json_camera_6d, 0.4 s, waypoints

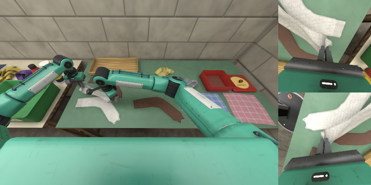R -179 42 619, 0 58 82, -65 -62 44, 4. L -422 -45 687, 0 58 81, -99 8 -6, 4. Base. Head 0 54. Camera 661, 0 -58 -81
{"right": {"position": [-0.179, 0.042, 0.619], "rotation": [-0.758, 0.532, -0.378, -0.652, -0.621, 0.435], "gripper": 0.004}, "left": {"position": [-0.422, -0.045, 0.687], "rotation": [0.103, 0.808, -0.581, -0.995, 0.083, -0.060], "gripper": 0.004}, "base": [0.000, 0.000, 0.000], "head": [0.002, 0.948]}

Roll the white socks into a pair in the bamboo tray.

{"right": {"position": [-0.177, 0.042, 0.619], "rotation": [-0.758, 0.532, -0.378, -0.652, -0.621, 0.435], "gripper": 0.005}, "left": {"position": [-0.421, -0.046, 0.688], "rotation": [0.104, 0.808, -0.580, -0.995, 0.084, -0.061], "gripper": 0.000}, "base": [0.000, 0.000, 0.000], "head": [0.003, 0.948]}
